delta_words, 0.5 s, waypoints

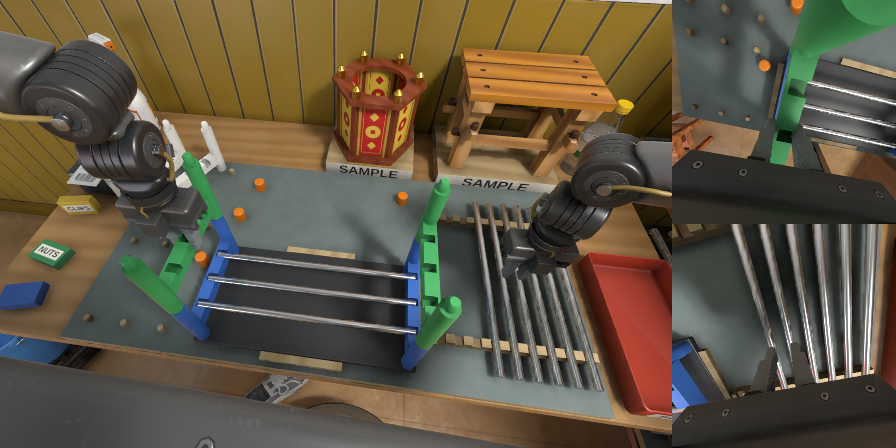R 367 601 308, 1 100 0, 99 -1 -13, 20. L -263 482 310, 0 100 0, 99 0 -13, 24. Base. Head 9 54. Camera 717, 0 81 58, 100 0 0

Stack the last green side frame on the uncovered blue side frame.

R left 1 away 1 tipaway 0 L left 1 down 6 tipaway 0 open 19
